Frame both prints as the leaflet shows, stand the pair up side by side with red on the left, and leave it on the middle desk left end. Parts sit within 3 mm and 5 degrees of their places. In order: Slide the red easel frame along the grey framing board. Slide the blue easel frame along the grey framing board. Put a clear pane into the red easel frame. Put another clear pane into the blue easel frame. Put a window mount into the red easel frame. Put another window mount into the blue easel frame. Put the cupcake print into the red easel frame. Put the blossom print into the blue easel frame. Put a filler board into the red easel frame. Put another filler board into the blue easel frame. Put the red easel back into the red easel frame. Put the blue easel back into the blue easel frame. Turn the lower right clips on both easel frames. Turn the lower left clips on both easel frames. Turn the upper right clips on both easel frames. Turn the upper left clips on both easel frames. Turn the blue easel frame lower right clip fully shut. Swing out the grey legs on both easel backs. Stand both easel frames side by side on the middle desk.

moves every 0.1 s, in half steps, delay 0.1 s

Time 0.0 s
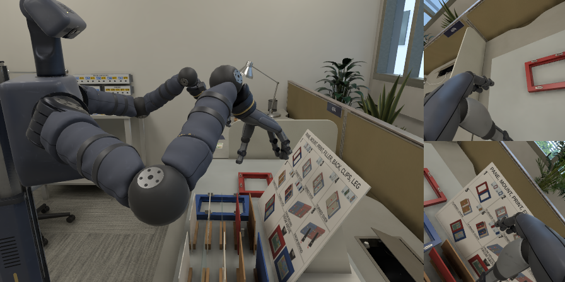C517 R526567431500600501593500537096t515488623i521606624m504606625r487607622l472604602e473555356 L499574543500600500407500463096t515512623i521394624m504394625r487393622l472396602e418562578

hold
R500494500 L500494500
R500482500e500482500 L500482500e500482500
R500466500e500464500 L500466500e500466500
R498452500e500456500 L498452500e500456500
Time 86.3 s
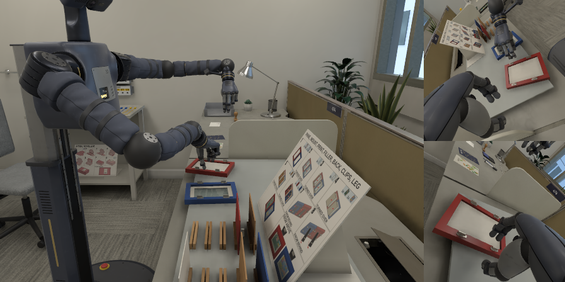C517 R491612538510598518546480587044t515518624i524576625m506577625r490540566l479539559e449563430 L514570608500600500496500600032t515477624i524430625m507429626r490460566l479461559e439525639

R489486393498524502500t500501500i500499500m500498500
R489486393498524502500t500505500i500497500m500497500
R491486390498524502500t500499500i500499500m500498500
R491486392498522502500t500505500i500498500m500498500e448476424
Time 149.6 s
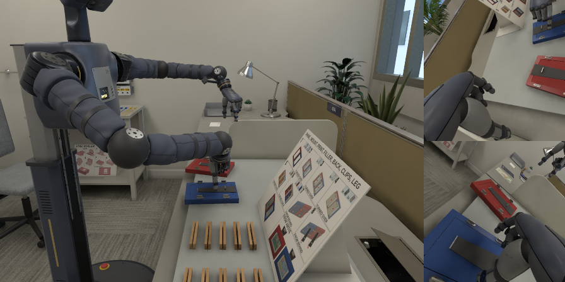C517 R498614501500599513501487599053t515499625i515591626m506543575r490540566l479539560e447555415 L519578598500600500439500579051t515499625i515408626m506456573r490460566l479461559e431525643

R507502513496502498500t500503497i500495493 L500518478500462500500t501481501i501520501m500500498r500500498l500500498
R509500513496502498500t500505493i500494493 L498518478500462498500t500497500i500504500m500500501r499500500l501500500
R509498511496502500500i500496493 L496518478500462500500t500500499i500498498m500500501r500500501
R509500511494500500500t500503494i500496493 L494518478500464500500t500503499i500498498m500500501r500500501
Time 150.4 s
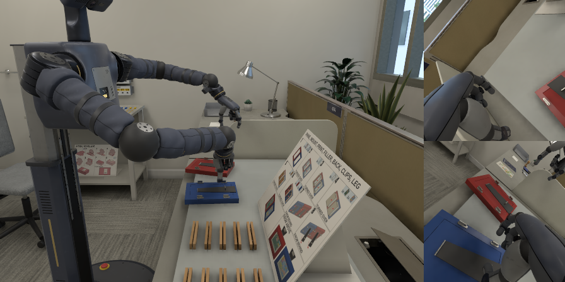C517 R502614506500600507502493600034t516512612i516580612m506543575r490540566l479539560e452554422 L517586589500600500406500535045t516495624i516413623m506456574r490460566l479461560e430526643

R509502511496502500500r500501500l500500501 L487518483500462500500t499501499i499502495m500500501r499500500l500500499
R509502513496502498500t501503495i501496496r500500501l500500501 L487518483500462500500t500500493i500501492m500500501r500500501l500500501
R509502513494500498500t501504498 L489520483500462500500t500504493i500496492m500500501r500500501l500500501e519510490
R509502511494500500500t501505499i501495499 L489520483500462500500t500499491i500500493
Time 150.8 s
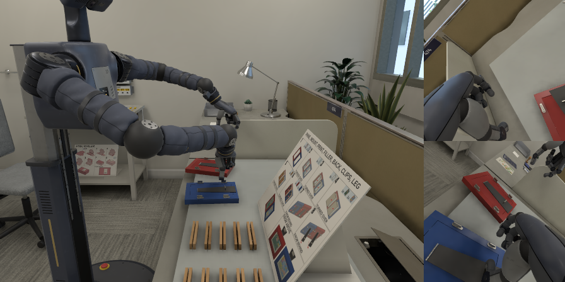C517 R504614509500600504503496600028t516517607i516576608m506544574r490540566l479539560e454553425 L514590585500600500400500509036t515489621i515420617m506456574r490460566l479461559e431528642

R507504511t500505500i500495500 L491520485500462500500t500497492i500502494
R507504509498502500500t500506500i500495500r500500499 L491522485500462500500t500495496i500503499
R507506511t501508500i501495500 L495522484500462500500t500488498i501511498m500500498r500500498l500500498
R507506509t501508500i501495500 L495524484500462500500t501496496i501504498m500501500r500499500l501500500
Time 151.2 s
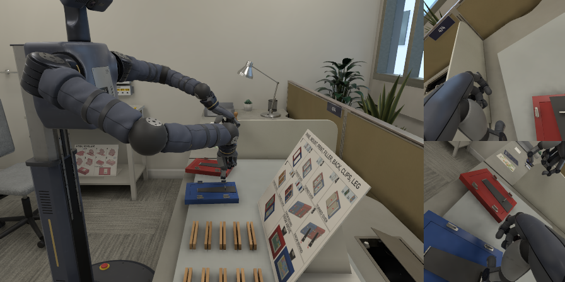C517 R505615511500600501504499600020t516523607i517570608m506544575r490540567l479539560e455552429 L512594582500600500402500481033t516487610i515421610m506456574r490460566l479461560e437532639

R505508510t501507500i501495500 L495526486500462500500m500500501r500500501
R505508510t500502500i500495500 L495524486500462500500i500500499m500500501r500500501l500500501
R504506506t500499500i500496500 L495524486500462500500t500498499i500501500
Rt500499500 L495526486500464500500t500495499i501507498m500500498r500500498l500500499
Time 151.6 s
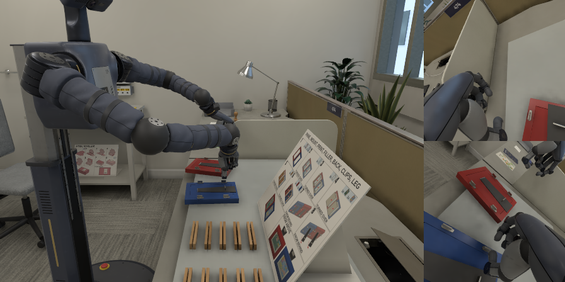C517 R507617513500600500504500600008t517531607i518565608m506544574r490540566l479539560e456553432 L511599579500600499411500454026t516482607i516426608m506457574r490460566l479461560e443538634

Rt500501500i500499500 L497526486502464502500t499500500i500502500m500501500r500500499l501500500e531526467
Rt500502498i500496498m500500499r500500499l500500499 L497526488502462502500t500499500i500502500m500500501e533522465
Rt500501500i500499500m500499500r500500501 L497524488500462500500t501493498i501507498m500500499r500500499l500500499
Rt500501500r500500501 L497526488500464500500t501497500i500504500m500499500r500500501l500500501
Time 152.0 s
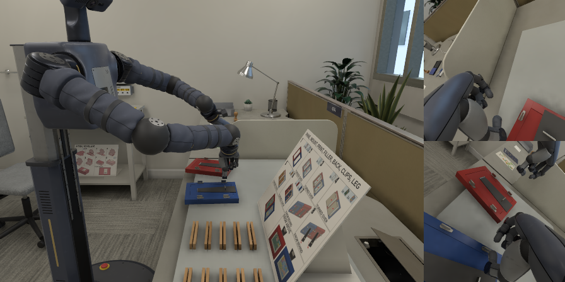C517 R507617514500600500504500600007t517531607i518562608m506544574r490540566l479539560e456553433 L511605576500600500427500432021t516480606i517430607m506457574r490460565l479461559e450544627

Ri500501501r500500501 L497526488500464500500t501496500
Ri500501500 L497526488500462500500t501498501i500501502m500500501l500500501
L499524488500466500500
L499522488500470500500t500497500i500504500
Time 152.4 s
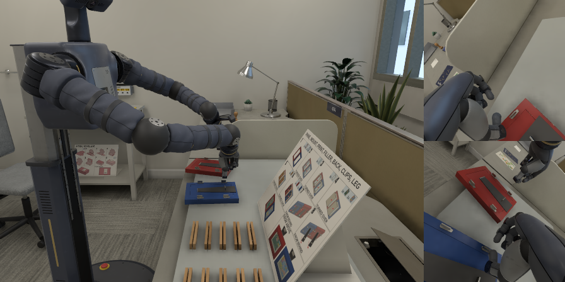C517 R507617514500600500504500600005t517532607i518562608m506543574r490540566l478539559e456553433 L510610574500600499448500414014t517475606i517434608m506456574r490460566l479461560e454550620

L499524488500480500500t500496500
L499528488t500496500
L499520492502498500500t500498500
L498508496t500495498i501507497m500500499r500500498l500500498
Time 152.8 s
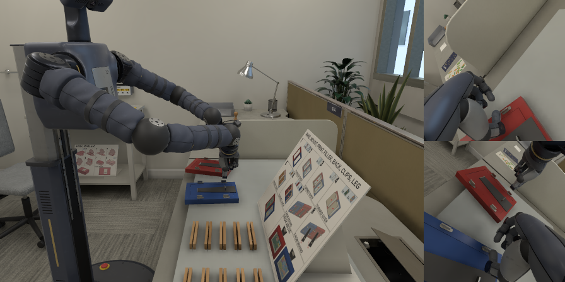C517 R507617513500600500504500600006t517532607i518562608m506543574r490540566l478539559e456553433 L510616571500600499462500408008t518470606i518437608m506457574r490460566l479461560e456555614

L500500498500500500500t500499500i500501500m500500501r499500500l501500500
L500500500t501495498i501506498m500500499r500500499l500500499
L500500500t500501501i499497501m500500501r500500501l500500501
R498512502 L500512498
